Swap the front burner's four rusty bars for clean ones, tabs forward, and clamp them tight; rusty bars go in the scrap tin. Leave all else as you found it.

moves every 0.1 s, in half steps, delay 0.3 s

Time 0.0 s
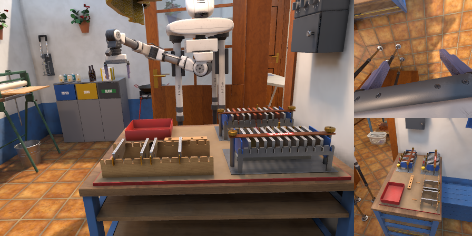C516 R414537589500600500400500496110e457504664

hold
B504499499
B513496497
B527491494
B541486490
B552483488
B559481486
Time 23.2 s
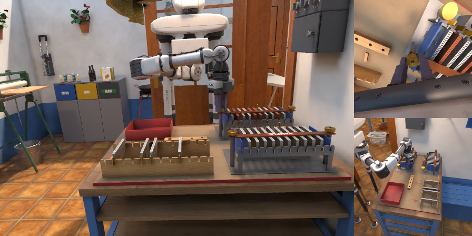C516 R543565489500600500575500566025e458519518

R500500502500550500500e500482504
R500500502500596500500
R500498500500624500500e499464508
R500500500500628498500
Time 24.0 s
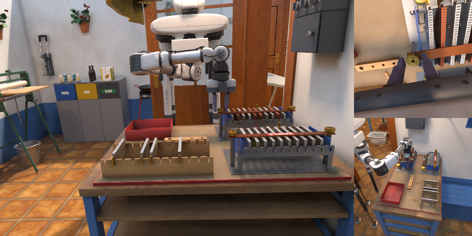C516 R543565489500600500600500491035e458514519

R500500500498628500500e503458512
R500500500500628500500
R500498500500628500500e502484504
R500500500500630498500
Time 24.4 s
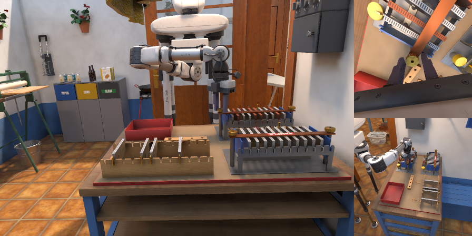C516 R543565489500600500556500417035e458507521

R500500500498630498500e498506500
R500500500498628500500
R500500500500628500500e500504498
R500500500500628500500e498506498
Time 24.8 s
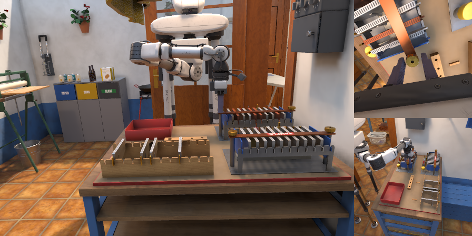C516 R543565489500600500470500404035e459502522

R500500500498628498500
R500500500498628500500e498502500
R500500500500630500500
R500500500500628498500e500504498
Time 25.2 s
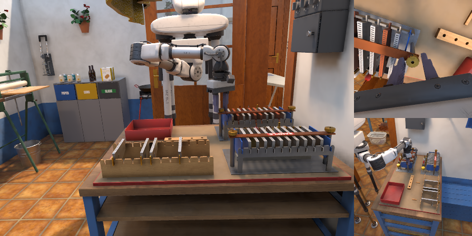C516 R543565489500600500407500463035e459503522

R500500500498628498500e500502500
R500500500498628498500e498502502
R500500500500628500500e500504498
R500500500500620500465
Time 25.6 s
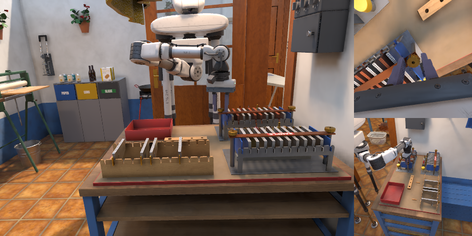C516 R543565489500600500412500548035e459502522

R500500500500580500500
hold
R500500500500506500500
hold
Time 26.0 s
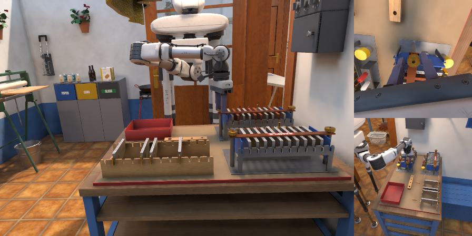C516 R543565489500600500478500598035e459503522

hold
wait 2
R500500498498450500500
R500500498500400500500
R500500498500374500500e493542490
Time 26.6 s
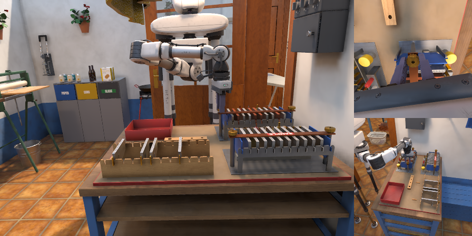C516 R543565489500600500485500599026e459501522

R500500498500372500500
R500500498500372500500e501534490
R500500498502372500500
R500500498502372502500e501530490
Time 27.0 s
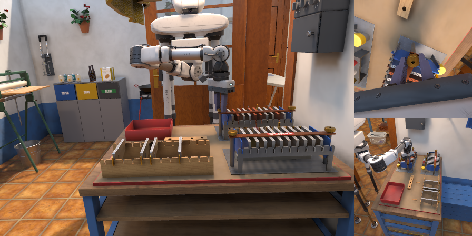C516 R543565489500600500436500577026e458507521

R500500500500370502500
R498500500500370502500e501532492
R498500500500372502500
R498500500500372502500e502524494
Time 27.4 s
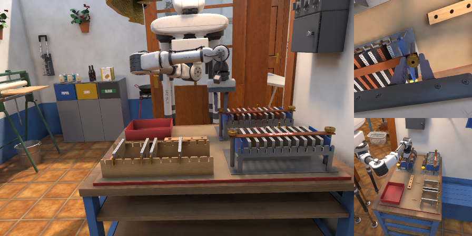C516 R543565489500600500400500499026e458514519

R498500498500372502500e500490502
R498500498500372502500e502484502
R498500498500372502500
R498500498500372502500e502504498
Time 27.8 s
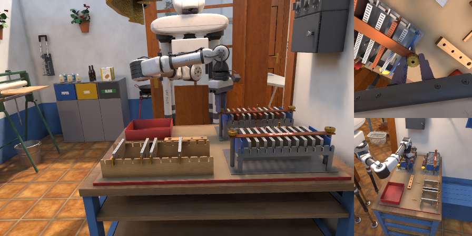C516 R543565489500600500438500422025e458521517

R498500498500372502500e502484502
R498500498500372502500
R498500498500370502500e504508496
R498500496500370502500e500488502
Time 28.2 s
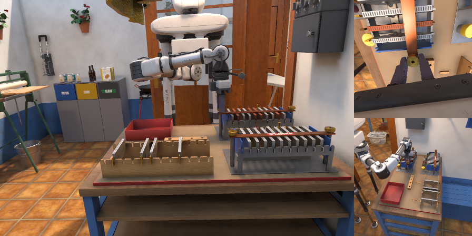C516 R543565489501600500522500402025e458521517

R498500496500372502500e500486502
R498500496500372502500
R498500496500372502500e502510496
R498500496500372502500e500486502
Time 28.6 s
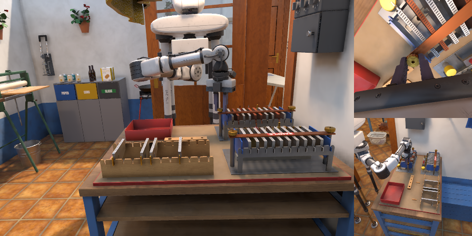C516 R543565490501600500590499456025e458520518

R498500496500380502510e504484500
R498500496498420502500
hold
hold
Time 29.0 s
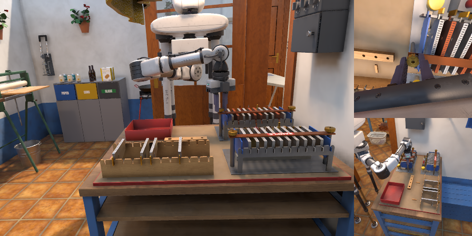C516 R543565490501600500591499542025e458520518

hold
hold
R502500502500508500500
R500500500500548500500e502484502
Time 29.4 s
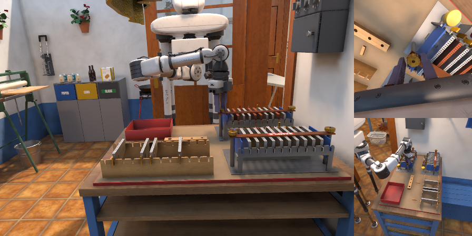C516 R543565489500600500571500571035e458520518

R500500500500594500500
R500500500500622500500e498468508
R500500502500628500500
R500500500498630500500e499462510
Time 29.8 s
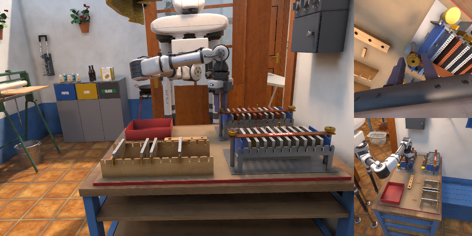C516 R543565489500600500579500562035e458519518

R500500500498628500500
R500500500498628498500e501462512
R500500500500628498500
R500500500500628498500e503458512
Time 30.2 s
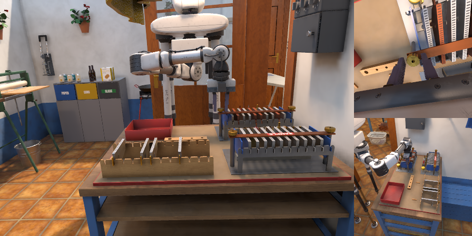C516 R543565489500600500598500480035e458513519

R500500500500628500500
R500500500498628500500e504478506
R500500500498628500500
R500500500500628498500e502500500
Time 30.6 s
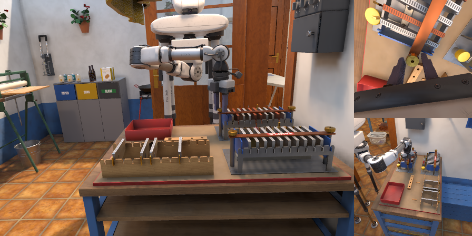C516 R543565489500600500547500412035e458506521

R500498500500628498500e498506498
R500500500498628498500
R500500500498628500500e500506498
R500500500500628500500
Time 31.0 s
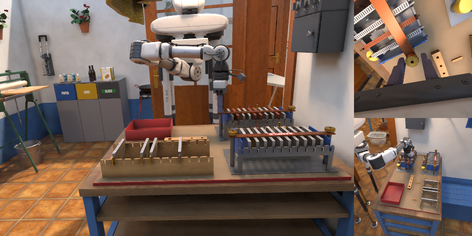C516 R543565489500600500461500408035e459502522

R502500500500628498500e500504498
R500500500498628498500e500498502
R500500500498628500500e500498500
R500500500500628500500e500504498
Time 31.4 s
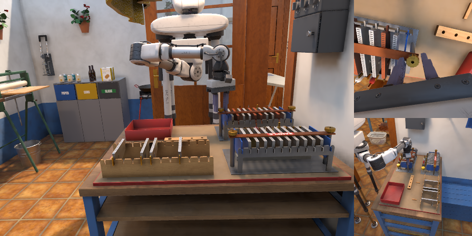C516 R543565489500600500404500472035e459503522

R500500500500622498465
R500502500500580498500
R498500500500534500500
hold
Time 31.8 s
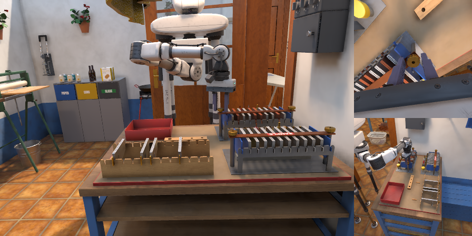C516 R543565489499600500418500557035e459502522

hold
hold
R500500498500450500500
R500498498500400500500e497532490
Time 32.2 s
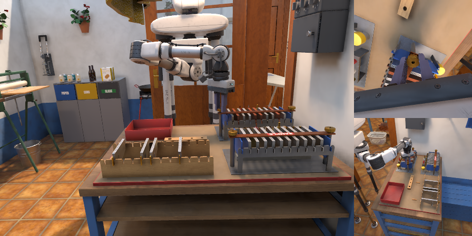C516 R543565489500600500443500582025e459501523

R500498498500374500500
R500498500500372500500e497536490
R500498500500370502500
R500498500500370502500e501536488
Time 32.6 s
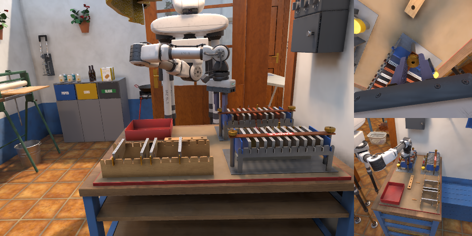C516 R543565489500600500420500561025e459505522

R500498500500372502500
R498498500500372502500e501530492
R498496500500372502500
R498496500500372502500e504524492
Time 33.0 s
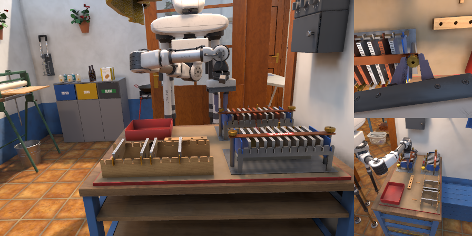C516 R543565489500600500403500476025e458513519

R498496498500372502500e504514494
R498496498500372502500e504486500
R496496498500372502500e504488500
R496496498500372502500
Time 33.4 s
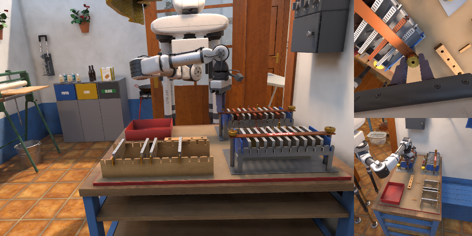C516 R543565489501600500457500410025e458520518

R496496498500372502500e502494500
R496494496500372502500e500486502
R498494496500372502500e500492500
R498494496498372502500e504504496
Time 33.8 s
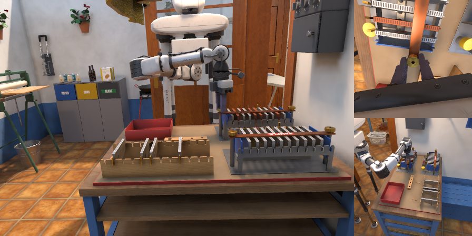C516 R543565490501600500543500410025e458521518

R498494496498372502500e504486500
R498494496500372502500e500494500
R498498496500372502500e500508498
R498500498500380500500
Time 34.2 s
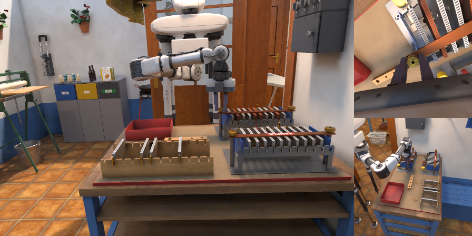C516 R543565490501600500597500476025e458520518

R500500498500420500500
hold
R500500498498494500500
hold
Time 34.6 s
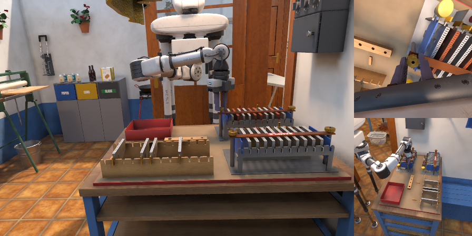C516 R543564489500600500581500559025e459521517

hold
R496474498500506500500e496468508
R488452497500516500500e491434519
R462452500498548500500e473428540
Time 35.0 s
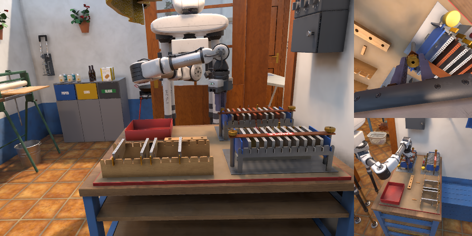C516 R543564489500600500571500571025e459523517

R436472502500582500500e454452557
R416488501500602500500e444472569
R412498500500608500500e445478573
R416516501500608500500e447484573
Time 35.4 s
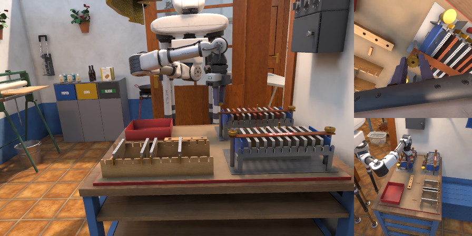C516 R540557489500600499580501561025e456514521

R424536501500604500500e456494565
R448570501500582500500e469510542
R474596500500558500500e481530517
R492612499500540500500e488556497
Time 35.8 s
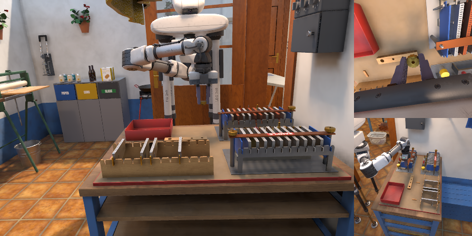C516 R523557489500600500600500492025e446509535

R498610498500532500500e491568491
R500598500498522500500e497556492
R500578500498516500500
R500556500
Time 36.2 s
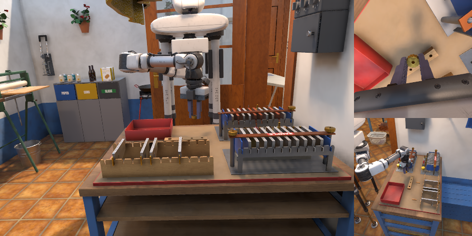C516 R516574489500600500585500448025e441515540

R500538500500504500500
R500520500
hold
hold
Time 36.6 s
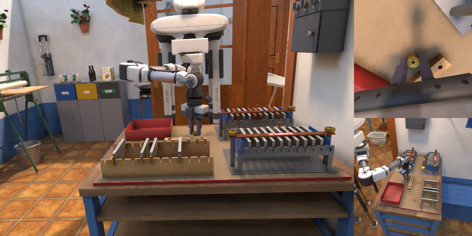C516 R516591489500600500578500438025e440524539

R500504500500500500517
hold
hold
hold
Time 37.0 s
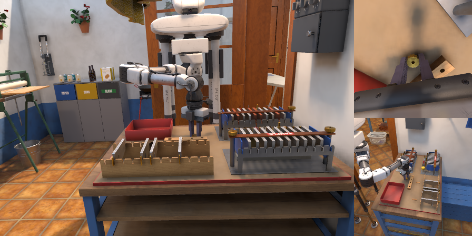C516 R516593489500600499578500437025e440525539

hold
hold
R500484500
R500456500
R500424500e504456504
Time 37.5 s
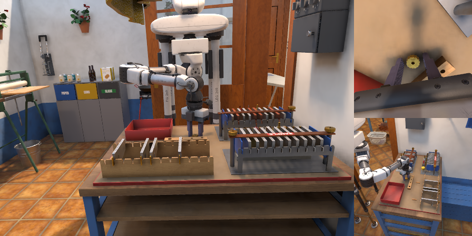C516 R516594489500600499578500437042e440526539

R500400500
R500388500
R502386502e508446506
R522398501502520500500e519442491
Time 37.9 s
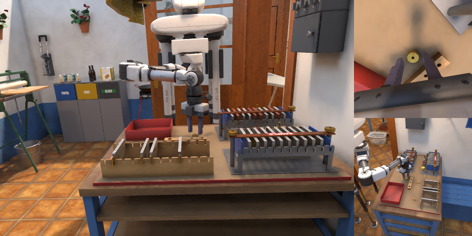C516 R516586489500600499578500437042e440522539

R556420500502556498500e538434470
R586448497500588498500e555432453
R602476496500604498500e564438446
R606492497500610496500e566472434
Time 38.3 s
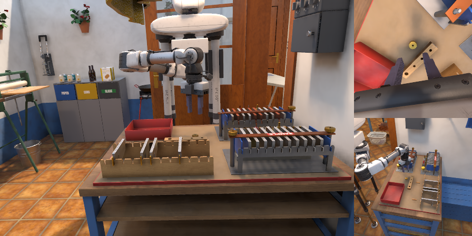C516 R517564490500600499575500434042e442510540

R608498497500612496500e567506424
R608498497500612496500e569518424
R608500497502612496500e575514431
R606498497502612494500e580506439
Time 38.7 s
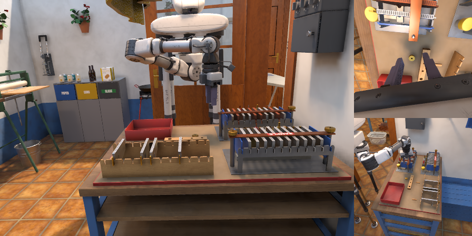C516 R536557489501600500518499402042e454499529

R606498499502612494500e584506443
R606498499504612496500e587500449
R608500497504612496500e589504453
R608498497504612494500e593498462
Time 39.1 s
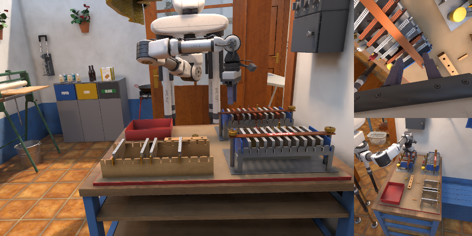C516 R558556488503600500444501417042e469502514

R608498497504612494500e592510464
R606498499506612494500e594502472
R606498499506612496500e597494480
R606498497506610496500e597508482
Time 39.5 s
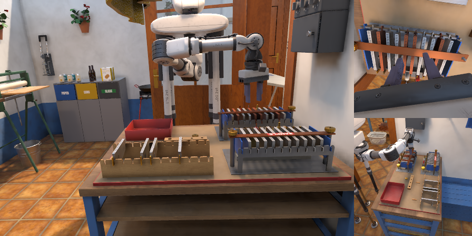C516 R579556488505600500402505479042e488502505

R604498497506608496500
R590500498506594494500
R568496498504574496500
R542498499502546498500
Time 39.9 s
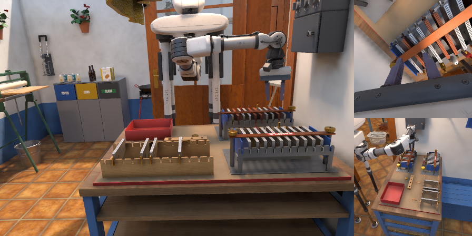C516 R601556487507600500416506554042e508502500

R500500500500500500500
hold
hold
hold
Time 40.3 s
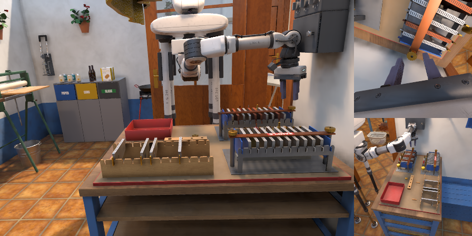C516 R613555487508600500447505584042e519503499

hold
R506506500500508494500
R510514501501516488500
R512528501501516486500
R510538501501512490500
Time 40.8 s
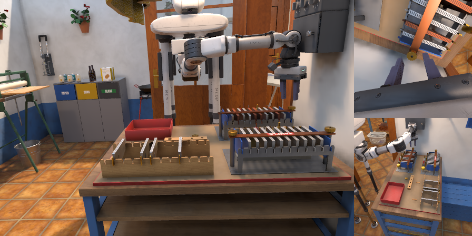C516 R613556487508600500448504585042e519503499

R510544501500506494500
R508540501
R504524500
hold
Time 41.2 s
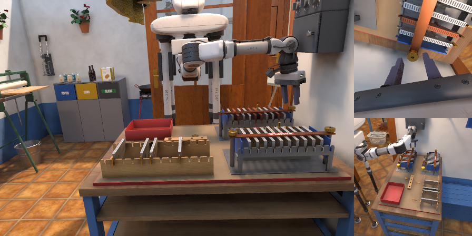C516 R615562487516599499457508590042e516506498

hold
R500500500500500500460
R500500500500500500460
R500500500500500500460
hold
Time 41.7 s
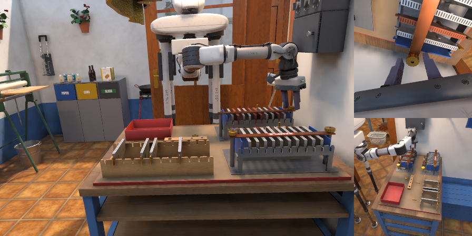C516 R616566487517599499457508590042e516509497

hold
R500500500500500500471
hold
hold
hold
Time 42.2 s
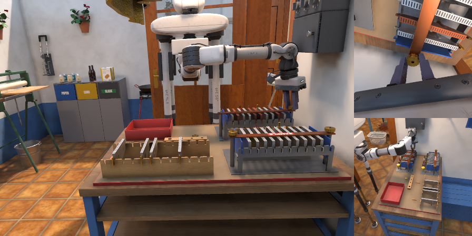C516 R616566487517599499458508590026e516509497

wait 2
R500500500492450501500e500502500
R500500500484402501500
R500500500478374501500e498518496
R500500500478372499500
R500500500478372499500e494520496
R500500500480374499500e494514498
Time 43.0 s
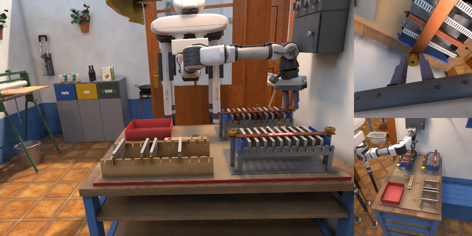C516 R616566487515599500432510573026e517510497

R500500500478374499500
R500500500478374499500e498520496
R500500500480372499500e500518496
R500500500480372501500
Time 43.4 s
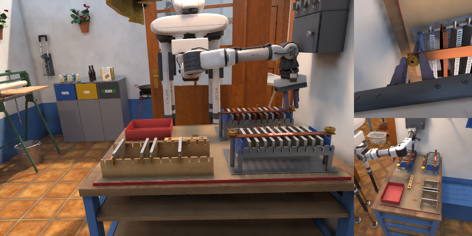C516 R616566487516599500402516492026e517514496

R500500500480374501500e502512498
R500500500478374501500
R500500500480374501500e502512498
R500500500478372501500
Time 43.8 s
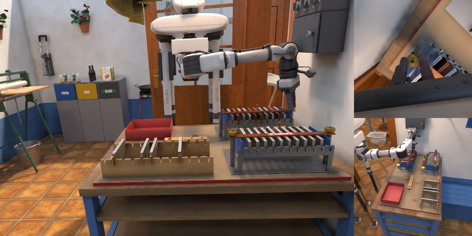C516 R616566487516599499444509417025e517517496

R500500500476372500500e500502500
R500498500474372500500
R500498500474374498500
R500498500476374498500e496506500
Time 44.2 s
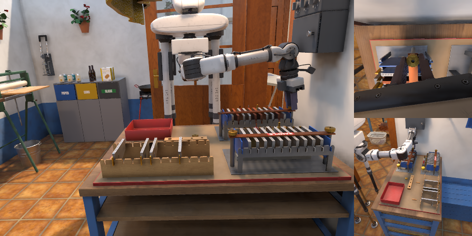C516 R616566487517599501528497404025e517521495

R500498502476372498500
R500498502476372498500e494504500
R500498502478372499500
R500498502478372499500e494506500
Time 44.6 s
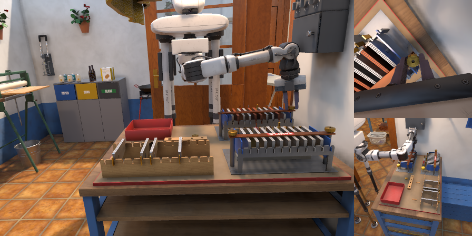C516 R616566487515599501591486461026e518522495

R500498502480372499500
R498498502480380501510e496504500
R498500502488422501509
R498500500494468500500
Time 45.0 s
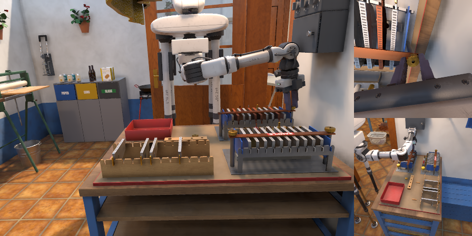C516 R616566487516599499587486548026e518523495

hold
R500500500502508500500
R500500502510548499500
R500500500516594499500e500496500
